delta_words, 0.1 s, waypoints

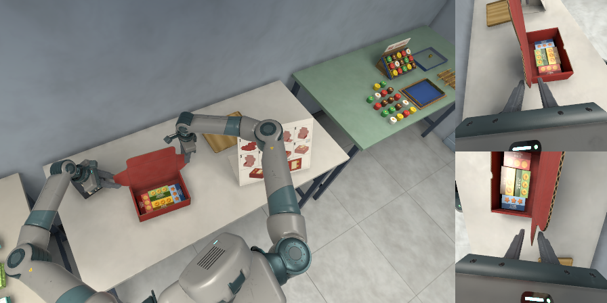R -44 1247 794, -1 100 1, -41 -1 91, 36. L -337 1281 661, 56 79 26, 42 1 -91, 36. Base. Camera 1438, 10 83 56, 99 -12 0

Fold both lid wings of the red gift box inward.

R down 1 tipaway 0 close 36 L left 1 tipnear 1 close 36 B500501500
